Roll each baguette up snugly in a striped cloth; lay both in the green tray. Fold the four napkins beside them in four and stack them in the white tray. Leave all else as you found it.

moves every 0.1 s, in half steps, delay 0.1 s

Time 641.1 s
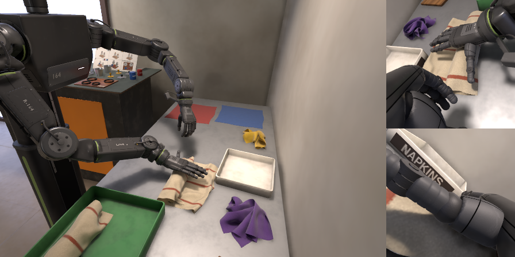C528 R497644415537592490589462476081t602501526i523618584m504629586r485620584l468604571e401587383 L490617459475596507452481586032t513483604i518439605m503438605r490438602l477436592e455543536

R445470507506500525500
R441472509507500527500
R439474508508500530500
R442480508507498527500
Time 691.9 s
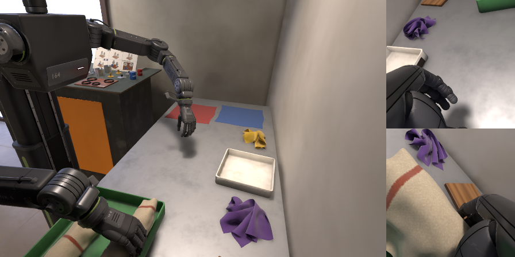C528 R465621330504600500600497495043t515511604i517570606m502562609r489561602l477558592e367575342 L490617459475596507452481586032t513483604i518439605m503438605r490438602l477436592e455543536

R496524502500492500500
R491528504500492500500
R487528506500492500500
R480524507500494500500
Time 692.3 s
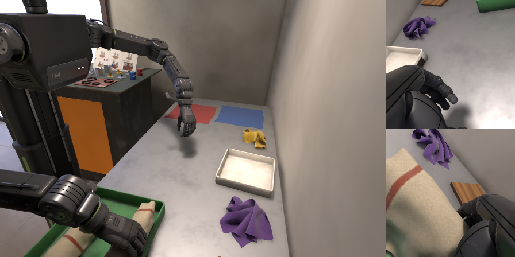C528 R464626330503600501600497499043t515511604i517570606m502562609r489561602l477558592e367576343 L490617459475596507452481586032t513483604i518439605m503438605r490438602l477436592e455543536

R474518508
R470514508
R469512510
R466510510
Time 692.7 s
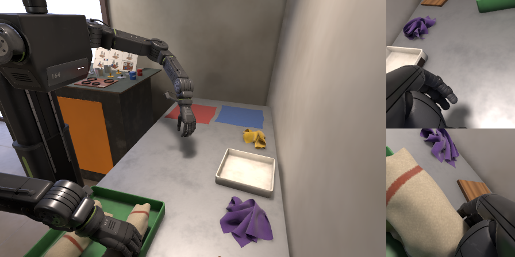C528 R460629332503600501600497501043t515511604i517570606m502562609r489561602l477558592e364576343 L490617459475596507452481586032t513483604i518439605m503438605r490438602l477436592e455543536

R468510511
R469512510
R469514510
R473514507
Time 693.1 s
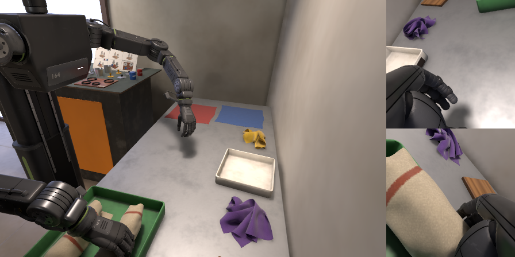C528 R455631333503600501600497501043t515511604i517570606m502562609r489561602l477558592e359576343 L490617459475596507452481586032t513483604i518439605m503438605r490438602l477436592e455543536

R474514508
R477516507
R477516507
R477518507
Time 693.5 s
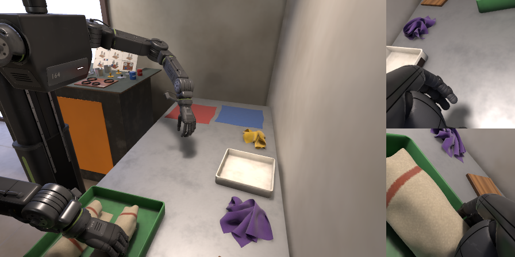C528 R451634334503600501600497501043t515511604i517570606m502562609r489561602l477559592e355576344 L490617459475596507452481586032t513483604i518439605m503438605r490438602l477436592e455543536

R478516506
R480516507
R483514506
R486512504
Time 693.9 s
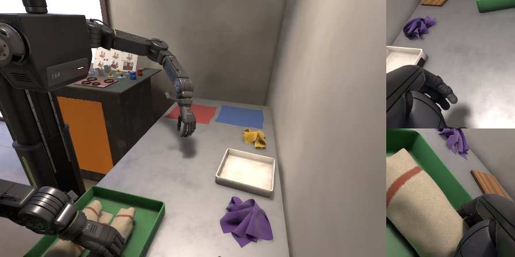C528 R448637335503600501600497501043t515511604i517570606m502562609r489561602l477558592e352576344 L490617459475596507452481586032t513483604i518439605m503438605r490438602l477436592e455543536

R489508503
R494506503
R496502502
hold
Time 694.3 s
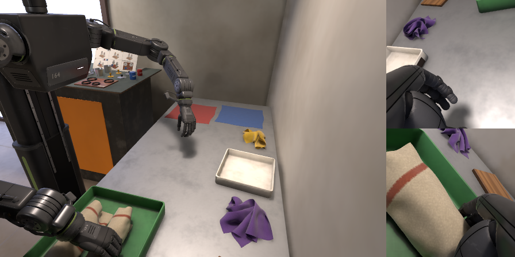C528 R447639335504600501600496501042t515511604i517570606m502561609r489561602l477558592e351576345 L490617459475596507452481586032t513483604i518439605m503438605r490438602l477436592e455543536

hold
hold
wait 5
Rt500526495m502482494
Rt499518498i500497500m502489496r500503501l499504500
